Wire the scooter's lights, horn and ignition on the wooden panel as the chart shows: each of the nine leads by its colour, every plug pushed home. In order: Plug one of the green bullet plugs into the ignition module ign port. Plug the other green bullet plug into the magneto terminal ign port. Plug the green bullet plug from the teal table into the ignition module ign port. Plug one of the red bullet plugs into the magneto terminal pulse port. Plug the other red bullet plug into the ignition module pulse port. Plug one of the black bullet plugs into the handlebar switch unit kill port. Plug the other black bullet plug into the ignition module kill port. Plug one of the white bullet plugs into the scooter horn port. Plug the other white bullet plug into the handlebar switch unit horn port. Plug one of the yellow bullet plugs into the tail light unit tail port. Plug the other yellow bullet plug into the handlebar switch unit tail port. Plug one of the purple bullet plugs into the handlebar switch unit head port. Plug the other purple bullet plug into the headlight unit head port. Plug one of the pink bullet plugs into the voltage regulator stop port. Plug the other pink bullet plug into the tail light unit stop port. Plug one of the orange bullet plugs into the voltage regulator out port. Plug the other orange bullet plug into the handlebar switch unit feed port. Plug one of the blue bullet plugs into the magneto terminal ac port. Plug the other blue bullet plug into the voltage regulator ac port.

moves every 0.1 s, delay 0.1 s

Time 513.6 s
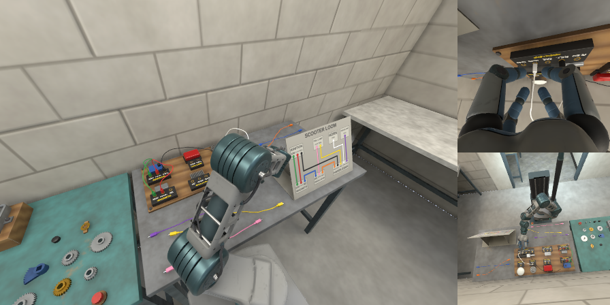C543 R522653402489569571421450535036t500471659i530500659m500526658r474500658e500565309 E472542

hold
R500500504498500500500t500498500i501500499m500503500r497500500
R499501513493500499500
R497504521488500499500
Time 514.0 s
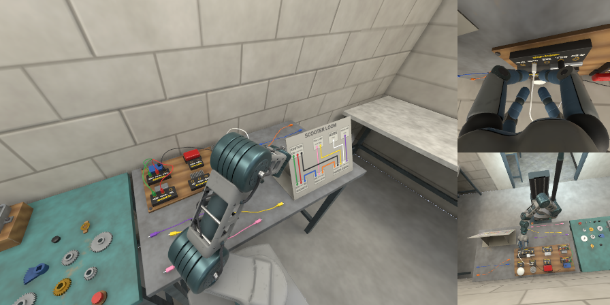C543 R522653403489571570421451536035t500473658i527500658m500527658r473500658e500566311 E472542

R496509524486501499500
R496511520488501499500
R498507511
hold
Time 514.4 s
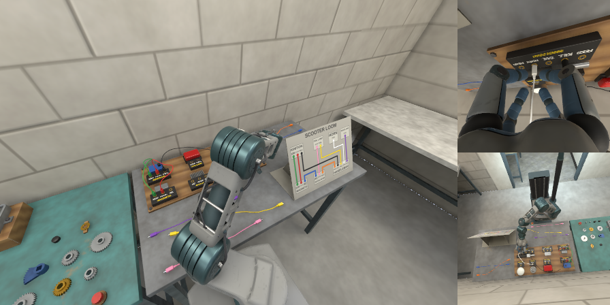C543 R520657411490582556420460545038t500472658i528500657m500529658r471500658e499568320 E472542

R500500499500500500500
hold
hold
R499507501t500503499i498500499m500497499r504500499
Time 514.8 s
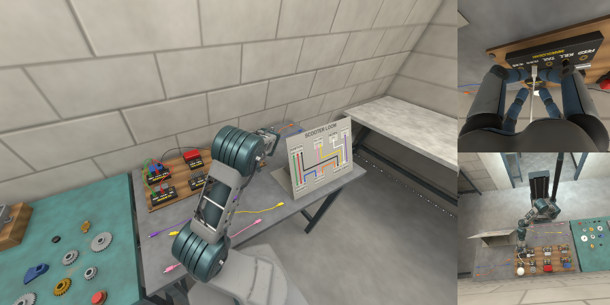C543 R520658411490582556420460545038t500472658i528500657m500529658r471500658e499568320 E472542

R498514501t500506498i492500497m500492497r509500497
R498515502t500503499i497500499m500496499r504500499
R499510502t500505498i493500497m500493497r507500497
Rt500508501i494500502m500493501r507500501
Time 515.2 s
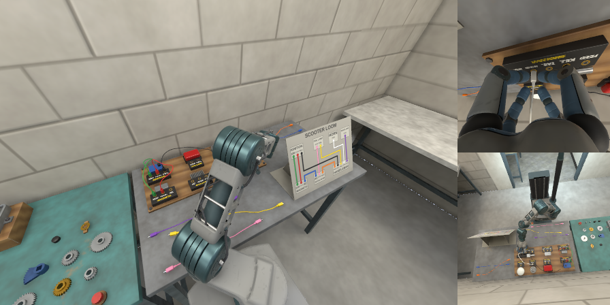C543 R520662412490582556420460545029t500476656i523500656m500523656r477500656e500570322 E472542

Rt500499500i501500500m500500501r501500500
R500499500t500502499i496500499m500495499r505500498
Rt500504501i497500501m500497501r503500501
Rt500502501i499500501m500498501r502500501
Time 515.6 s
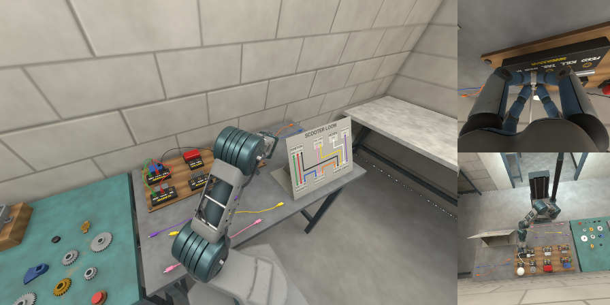C543 R520663412490582556420460545021t500479656i520500655m500519656r482500655e500570323 E472542

R500501500t500502501i499500502m500499502
Ri501500500m500501500r499500500
Rt500505498i494500498m500494497r505500498
Rt500508496i489500494m500489494r511500494
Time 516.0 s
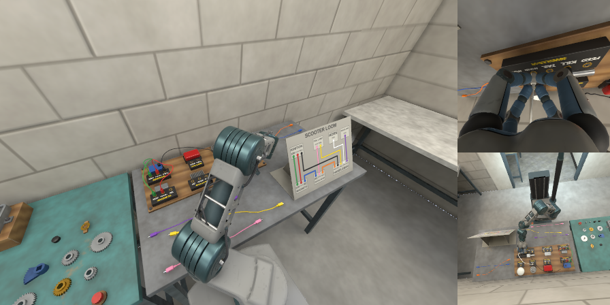C543 R520663412490582556420460545016t500482657i519500657m500517657r483500657e500570323 E472542

R500501501t500509495i486500493m500486493r514500493
Rt500506497i490500495
R500501501i494500497
R500502501
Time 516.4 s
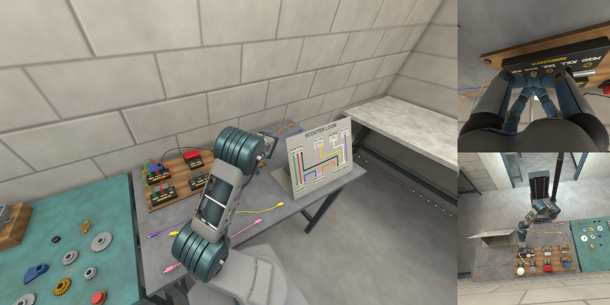C543 R519663412490582556420460545006t500489654i510500653m500514655r486500655e500570323 E472542

R500503501
R500505501
R500507500
R500508500
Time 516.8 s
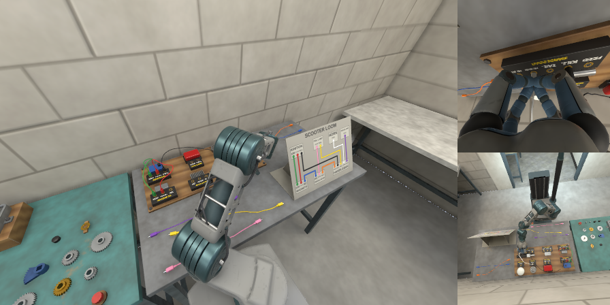C543 R520663413490582556420459545006t500489654i510500653m500514655r486500655e500570323 E472542

R500509499
R500512499
R500514499
hold
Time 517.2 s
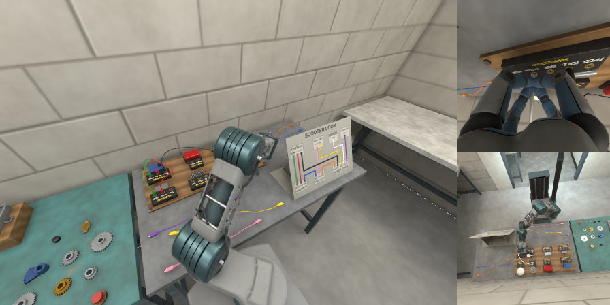C543 R520664413490581557420459544006t500489654i510500653m500514655r486500655e501571324 E472542

Rm500489495r510500495
Rt500499500i499500499m500494497r505500497
Rt500491502i508500502m500504500r496500500
Rt500486503i514500504m500510502r489500502
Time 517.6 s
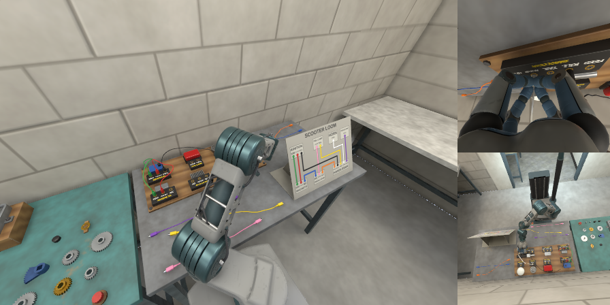C543 R520665413490581557420459544010t500487654i512500654m500515655r485500654e501571324 E472542

Rt500488503i514500504m500511503r488500503
Rm500509503r490500503
Rt500493502m500505501r495500501
Rt500492503i508500503m500501500r499500501
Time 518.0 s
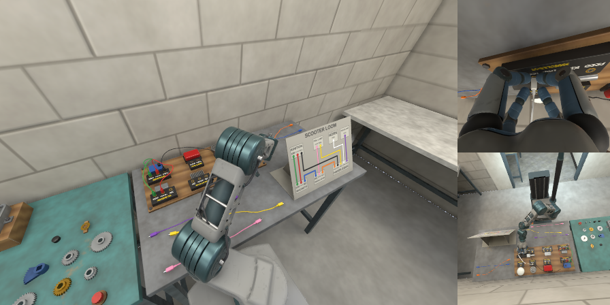C543 R520666413490582556420460545028t500480655i520500655m500527658r473500657e501571324 E472542

R500503501t500491503i509500503r501500500
R500501500t500491504i510500504
R500500500t500491504i510500504m500499500
R500499500t500492504i509500503
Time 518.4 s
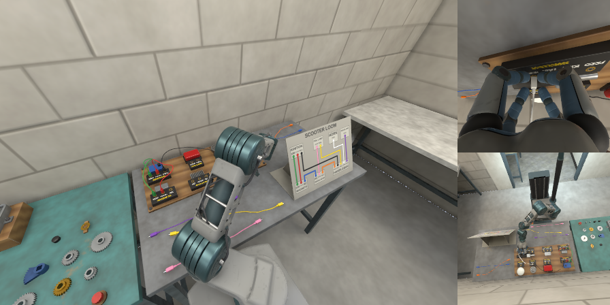C543 R520665413490582556420460545032t500476657i524500657m500526658r474500658e501571324 E472542

R500497500t500493503
R500494500t500494502
R500490498i503500501
R501484494t500502499i497500499
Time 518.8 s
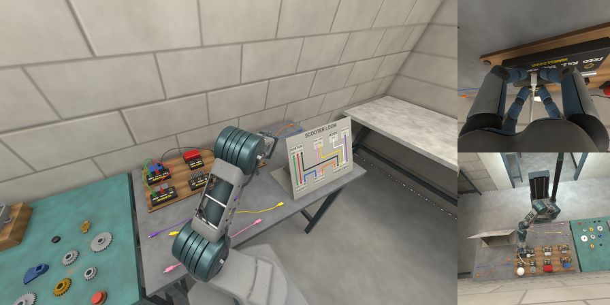C543 R520663412490582556420460545038t500469660i531500659m500526658r474500658e500570323 E472542

R503478487t500505498i495500499
R504473482t500505498
R503471481i497500499
R502481487
